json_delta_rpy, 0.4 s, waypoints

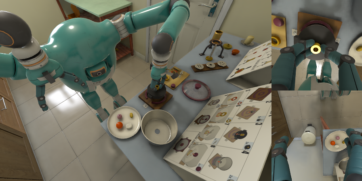R 303 -216 1074, 0 0 -100, 0 100 0, 126, tips 0 -75 146, 12 74 147, -12 74 147. L 463 129 953, 1 1 -100, 15 -99 -1, 11, tips 0 15 145, 12 -13 147, -12 -14 146. Base. Camera 683 -198 1422, -47 40 -79, 69 72 -5

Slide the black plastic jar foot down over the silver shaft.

{"right": {"position": {"x": -0.1, "y": 0.0, "z": 0.0}}, "left": {"position": {"x": 0.1, "y": 0.0, "z": -10.5}, "grip": 0.00, "thumb": {"thumb_x": 0.0, "thumb_y": -14.7, "thumb_z": -6.8}, "index": {"index_x": 0.0, "index_y": 12.7, "index_z": -4.9}, "middle": {"middle_x": 0.0, "middle_y": 11.8, "middle_z": -4.9}}, "base": {"forward": 0.0, "left": 0.1, "turn_left": 0.0}}
